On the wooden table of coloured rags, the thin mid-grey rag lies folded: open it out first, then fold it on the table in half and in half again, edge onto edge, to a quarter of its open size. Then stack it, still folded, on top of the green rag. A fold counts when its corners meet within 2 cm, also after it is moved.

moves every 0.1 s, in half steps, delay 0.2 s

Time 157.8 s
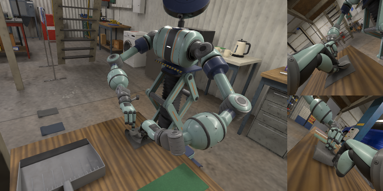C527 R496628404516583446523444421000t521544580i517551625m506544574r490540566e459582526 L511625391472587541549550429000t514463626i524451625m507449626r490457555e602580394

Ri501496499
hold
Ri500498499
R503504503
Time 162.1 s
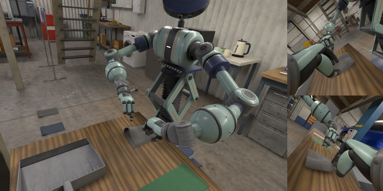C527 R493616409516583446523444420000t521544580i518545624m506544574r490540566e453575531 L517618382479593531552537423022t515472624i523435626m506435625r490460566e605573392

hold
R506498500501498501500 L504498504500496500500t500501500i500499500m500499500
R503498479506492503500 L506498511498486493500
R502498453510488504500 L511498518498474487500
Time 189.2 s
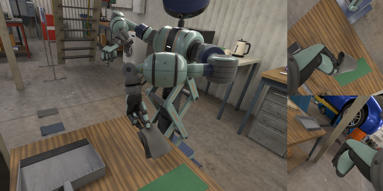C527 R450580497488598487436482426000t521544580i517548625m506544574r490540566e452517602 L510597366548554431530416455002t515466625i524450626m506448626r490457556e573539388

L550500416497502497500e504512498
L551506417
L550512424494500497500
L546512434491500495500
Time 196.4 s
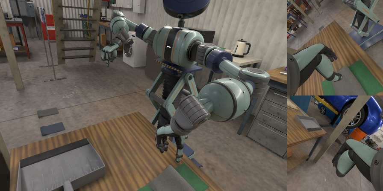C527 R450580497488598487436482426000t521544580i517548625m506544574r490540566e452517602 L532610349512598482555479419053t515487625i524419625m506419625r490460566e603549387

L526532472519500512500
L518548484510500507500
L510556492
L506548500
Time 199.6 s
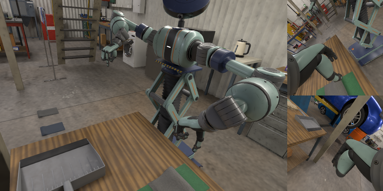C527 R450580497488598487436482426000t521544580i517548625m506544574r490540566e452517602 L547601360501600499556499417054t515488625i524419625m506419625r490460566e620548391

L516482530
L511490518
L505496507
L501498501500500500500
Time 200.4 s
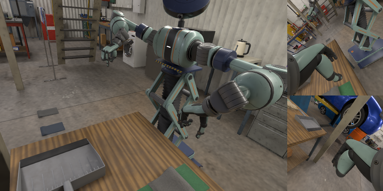C527 R450580497488598487436482426000t521544580i517548625m506544574r490540566e452517602 L551595369501600500556499417054t515488625i524419625m506419625r490460566e629546395

hold
hold
hold
hold
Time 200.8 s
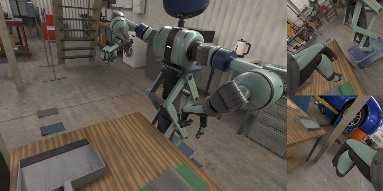C527 R450580497488598487436482426000t521544580i517548625m506544574r490540566e452517602 L551595369501600500556499417054t515488625i524419625m506419625r490460566e629546395

hold
hold
hold
hold
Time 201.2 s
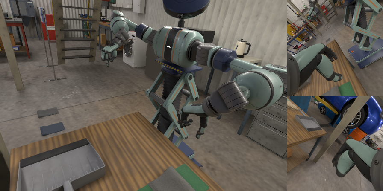C527 R450580497488598487436482426000t521544580i517548625m506544574r490540566e452517602 L551595369501600500556499417054t515488625i524419625m506419625r490460566e629546395

done
